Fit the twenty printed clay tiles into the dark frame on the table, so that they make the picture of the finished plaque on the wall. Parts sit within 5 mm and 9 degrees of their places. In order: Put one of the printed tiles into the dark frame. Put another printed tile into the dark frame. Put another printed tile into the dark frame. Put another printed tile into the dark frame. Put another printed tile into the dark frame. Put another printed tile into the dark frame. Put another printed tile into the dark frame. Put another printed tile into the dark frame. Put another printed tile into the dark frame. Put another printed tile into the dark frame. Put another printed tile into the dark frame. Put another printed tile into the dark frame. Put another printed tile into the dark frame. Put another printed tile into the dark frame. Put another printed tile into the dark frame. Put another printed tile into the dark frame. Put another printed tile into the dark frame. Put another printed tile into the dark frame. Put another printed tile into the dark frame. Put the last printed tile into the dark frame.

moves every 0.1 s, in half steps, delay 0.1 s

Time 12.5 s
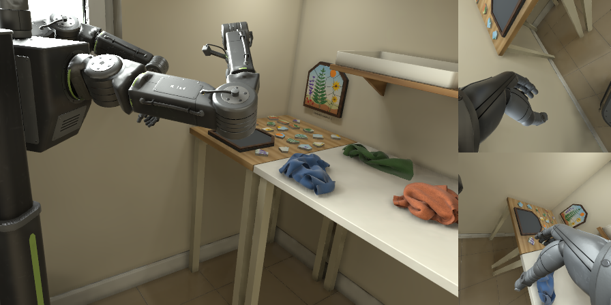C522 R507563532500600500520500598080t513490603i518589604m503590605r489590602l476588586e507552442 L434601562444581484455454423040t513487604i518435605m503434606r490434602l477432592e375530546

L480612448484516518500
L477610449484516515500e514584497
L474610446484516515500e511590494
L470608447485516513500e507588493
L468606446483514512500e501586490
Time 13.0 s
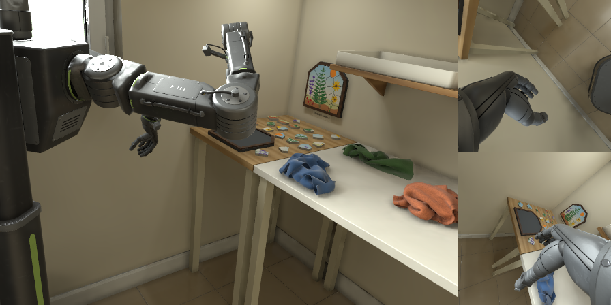C522 R507563532500600500520500598080t513490603i518589604m503590605r489590602l476588586e507552442 L429627551431570482453439436040t513487604i518435605m503434606r490434602l477432592e379546546

R497498497 L465604446485514511500e501584487
L464602445485514511500e498586485
L464598445485514511500e494586480
L461596445485514511500e491586478
L458596445485514508500e485584478
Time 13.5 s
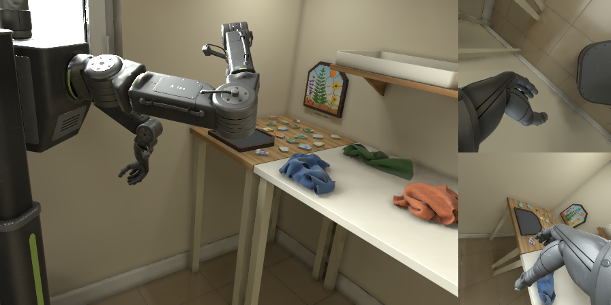C522 R507563532500600500520500598080t513490603i518589604m503590605r489590602l476588586e507552442 L422648540424562482453428449040t513487604i518434605m503434606r490434602l477432592e379564543

L454594444486514506500e481584477
L451592444485514505500e474584476
L448590444485512505500e469584471
L447588443486512503500e466584469
L445586441486512503500e462582465
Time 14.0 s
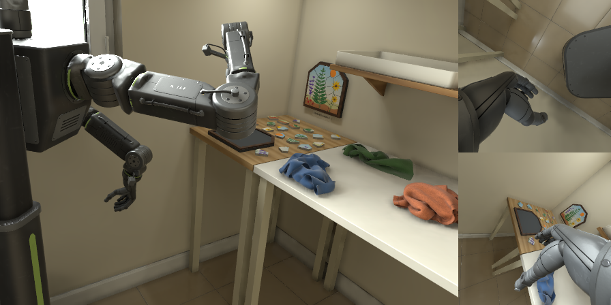C522 R507563532500600500520500598080t513490603i518589604m503590605r489590602l476588586e507552442 L412668528419556483453420462040t513487604i518434605m503434606r490434602l477432592e374582538

L443584441487512502500e458580463
L440584442486512501500e453580459
L438582440487512499500e446578455
L435580440487512499500e443576450
L433576440487512499500e438572446
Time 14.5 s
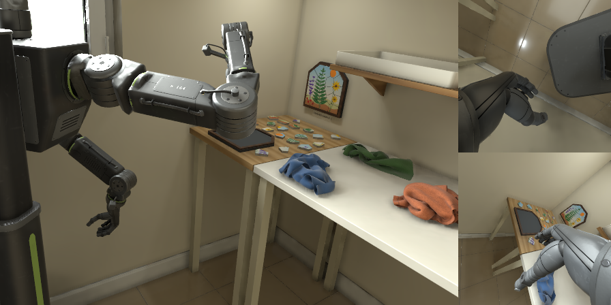C522 R507563532500600500520500598080t513490603i518589604m503590605r489590602l476588586e507552442 L400685516417553485451417474040t513487604i518434605m503434606r490434602l477432592e365599531

L430574440487512496500e435568443
L427572441487512496500e431564439
L425572439488512495500e430558435
L423570439488512495500e434550439
L420568439490512493500
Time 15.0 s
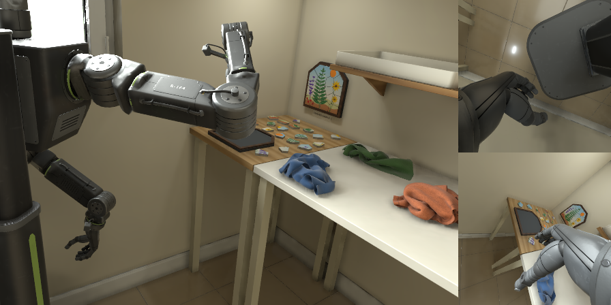C522 R507563532500600500520500598080t513490603i518589604m503590605r489590602l476588586e507552442 L387699506416553487448416486040t513487604i518434605m503434606r490434602l477432592e351613519

L417566440491512492500
L415564438491512492500
L414562437490512490500
L413558438491512489500
L410556438491512489500
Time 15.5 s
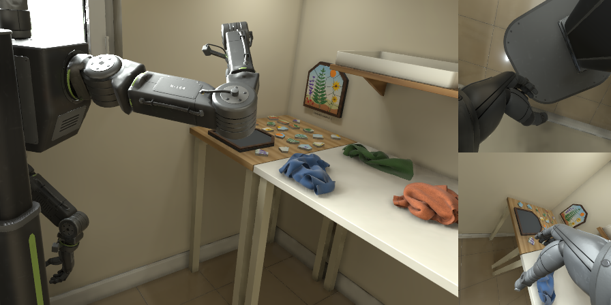C522 R507563532500600500520500598080t513490603i518589604m503590605r489590602l476588586e507552442 L369715492418557490443418498040t513487604i518434605m503434606r490434602l477432592e339619510

L406556437492512488500
L404554436492512488500
L401552436494514486500
L400550435495514485500
L397548435494514483500
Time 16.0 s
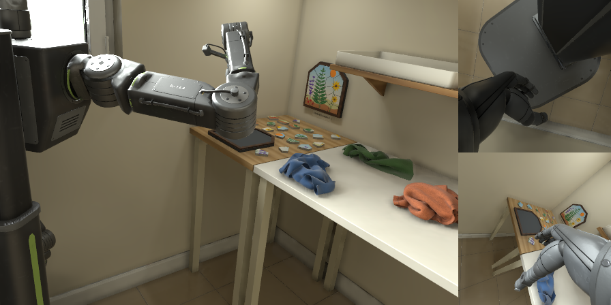C522 R507563532500600500520500598080t513490603i518589604m503590605r489590602l476588586e507552442 L351726480422563494437423506040t513487604i518434605m503434606r490434602l477432592e328622503

L394546435495512482500
L391544435495512482500
L390542434496514480500
L391540435498514482500
L397534440499512483500
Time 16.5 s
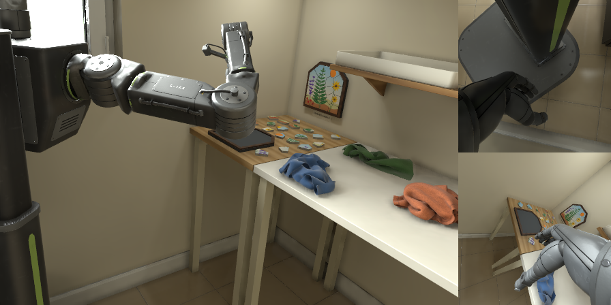C522 R507563531500600500520500598080t513490603i518589604m503590605r489590602l476588586e507552442 L327737466431573499428432516040t513487604i518434605m503434606r490434602l477432592e318622493

L410528447499510483500
L428520458499508486500
L445516468500506489500
L465508479500504494500
L481504488
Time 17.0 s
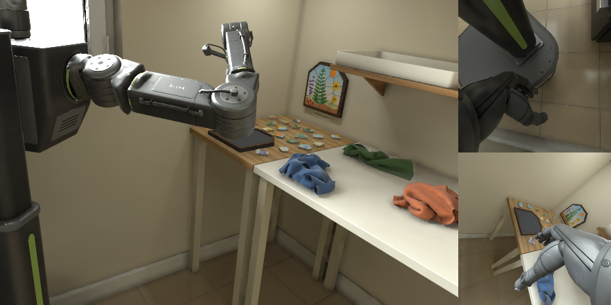C522 R507563531500600500520500598080t513490603i518589604m503590605r489590602l476588586e507552442 L312742457439579503423440521040t513487604i518434605m503434606r490434602l477432592e315622481

hold
hold
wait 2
E492504
E468514
E435529
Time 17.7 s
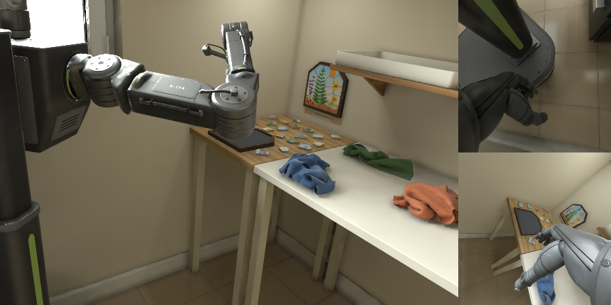C522 R507563531500600500520500598080t513490603i518589604m503590605r489590602l476588586e507552442 L310742456439579504423440522040t513487604i518434605m503434606r490434602l477432592e316622478

E406543
E391550
E395548
E418537
hold
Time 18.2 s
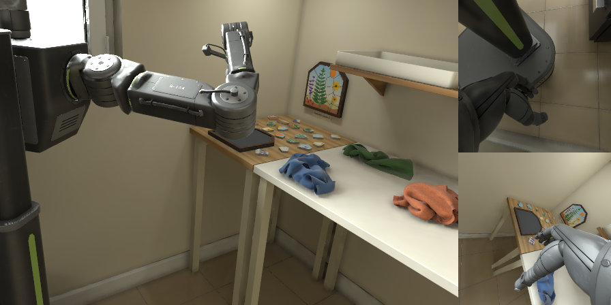C522 R507563531500600500520500598080t513490603i518589604m503590605r489590602l476588586e507552442 L310742456439579504423440522040t513487604i518434605m503434606r490434602l477432592e316622478

hold
hold
hold
hold
hold
hold
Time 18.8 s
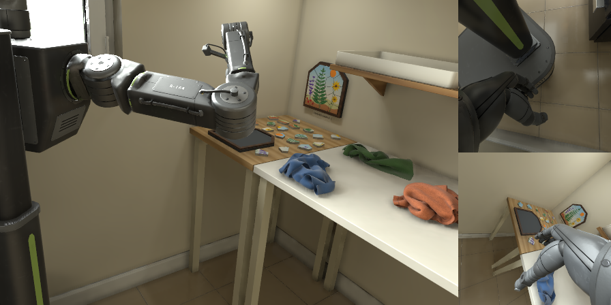C522 R507563531500600500520500598080t513490603i518589604m503590605r489590602l476588586e507552442 L310742456439579504423440522040t513487604i518434605m503434606r490434602l477432592e316622478

R498502500
R505516493498496498500
R516546482496488498500e490524481
R528584469494476497500e482548466
R529624461494464499500e471574454
R517652460496456500500e463590455
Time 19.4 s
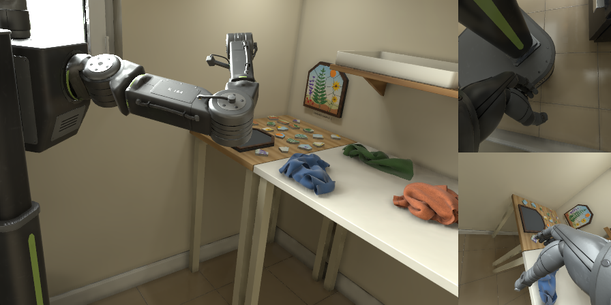C522 R510572528501600498512502599080t513490603i518589604m503590605r489590602l476588586e505555439 L310742456439580504423440522040t513487604i518434605m503434606r490434602l477432592e315622478

R496662467502452502500e457598460
R478648479506454503500e459590475
R471614490506464503500e465572486
R476570497504478502500e479546493
hold
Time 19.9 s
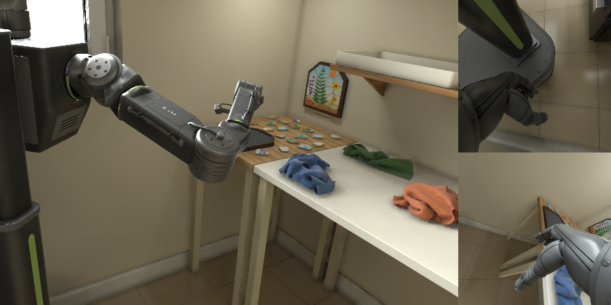C522 R510600523500600499483501599080t513490603i518589604m503590605r489590602l476588586e498573432 L310742456439579504423440522040t513487604i518434605m503434606r490434602l477432592e316622478

R494510499502496500500
hold
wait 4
R496498501
hold
hold
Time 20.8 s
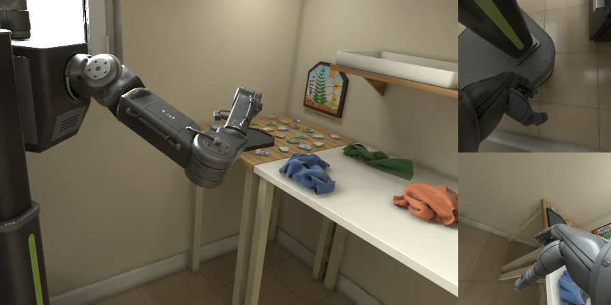C522 R508604523500600500478500598080t513490603i518589604m503590605r489590602l476588586e496576431 L310742456439579504423440522040t513487604i518434605m503434606r490434602l477432592e315622478

hold
hold
Ri499500500m500494500r500499500
R498498500i498500500m500472495r500483501l501493503
Ri496500500m501453477r501456489l503469505
Ri496500500m502458464r502448464l505449488
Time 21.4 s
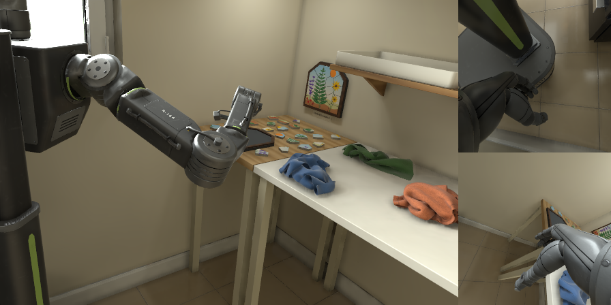C522 R508604523500600500478500598077t513490603i516589604m503569603r490578603l477582588e496576431 L310742456439579504423440522040t513487604i518434605m503434606r490434602l477432592e315622478

Rm502478468r502466456l505456464
Rr501489470l500479463
Rm500498494l502498480
Rm500500495r500500495l502500494
Rl501500497
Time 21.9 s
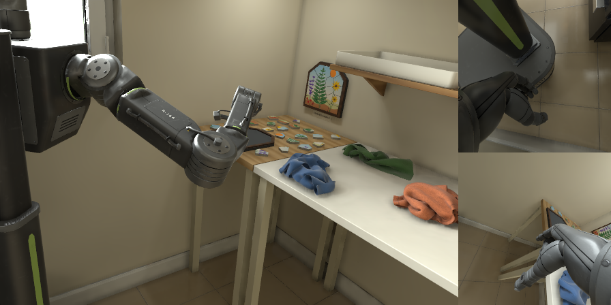C522 R508604523500600500478500598060t513489603i513588604m505536566r491533559l482533553e496576431 L310742456439579504423440522040t513487604i518434605m503434606r490434602l477432592e315622478

B504497502
Rl500501498 B510493505
B517488509
B524483513
R501502504 B531478517
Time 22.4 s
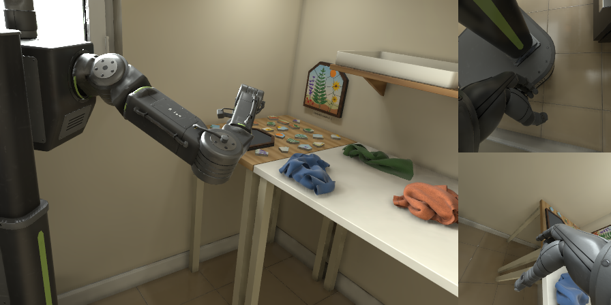C522 R511603529500600501476500597060t513489603i513588604m505537562r492533556l482533550e500576436 L315742459440580503422440520040t513487604i518434605m503434606r490434602l477432592e318622481

B536474520
B542471523
B547468526
B551465528
B554463530
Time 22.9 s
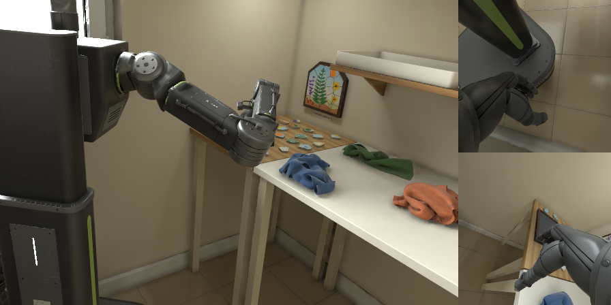C522 R522603555500600501469499595060t513489603i513588604m505537562r492533556l482533550e519576463 L331742470439580498421440514040t513487604i518434605m503434606r490434602l477432592e335622493

B557461531
B559460532
B559460532
B559460532
B557461531
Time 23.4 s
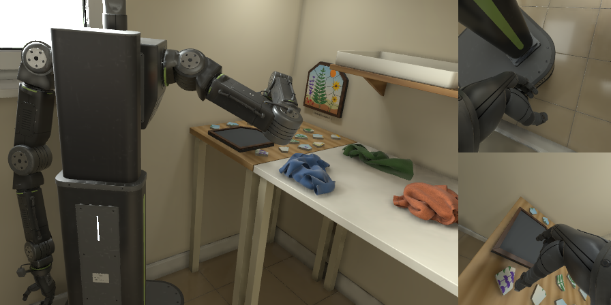C522 R536604598500600500459500591060t513489603i513588604m505537562r492533556l482533550e543576506 L356742491440579491420440505040t513487604i518434605m503434606r490434602l477432592e356622514

B555462530
B552464528
B548467526
B543470524
B538474521
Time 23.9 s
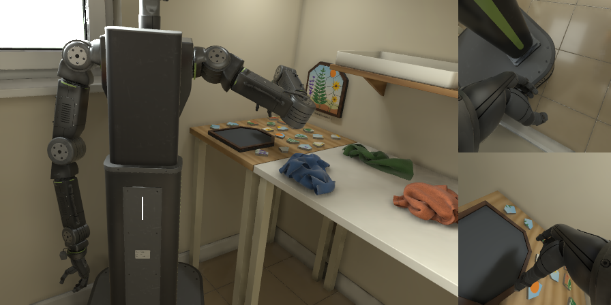C522 R544604639500600500449500586060t513489603i513588604m505537562r492533556l482533550e561576548 L377742514441579485420440497040t513487604i518434605m503434606r490434602l477432592e375622537

B532478517
B526482514
B519486511
B512491507
hold
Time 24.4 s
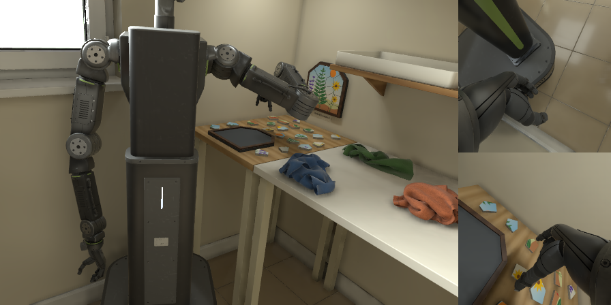C522 R546604664500600500443500582060t513489603i513588604m505537562r492533556l482533550e569576573 L388742528442579481420440492040t513487604i518434605m503434606r490434602l477432592e384622550

hold
hold
R502490508500506500500t500505501i500494501
R508484523500512500500t500511501i500489501
R514476544500520500500t500513501i500488500
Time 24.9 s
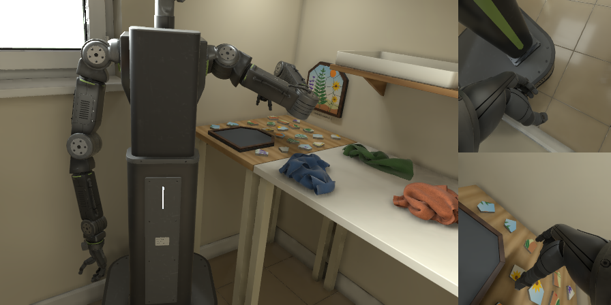C522 R546603664500600500444500583058t513491604i513585605m505537562r492533556l482533550e570576575 L388742528442580481420440491040t513487604i518434605m503434606r490434602l477432592e385622551

R520470564500524500500t500511500
R524470577500520500500t500506500i500499500
R528474582t500517499i500487500m500500498r500501498l500500498
R525484571501506498500t500503500i500496500m500499500r500501500l500499500
R518492554t500508500i500491499m500500499r500500499l500500499
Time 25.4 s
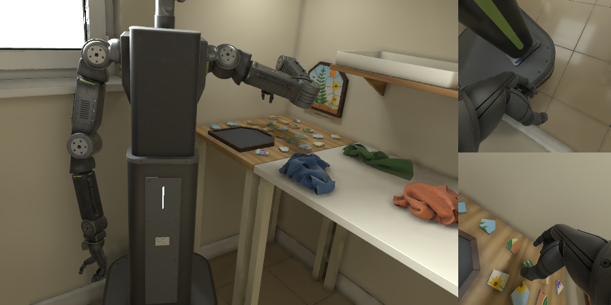C522 R552598679499600499455500589027t513512604i513567606m505537561r492534555l482533549e573569586 L388742528442579481420440491040t513487604i518434605m503434606r490434602l477432592e385622551

R510496531t500493500i500506500m500500501r500500501l500500501
hold
hold
hold
hold
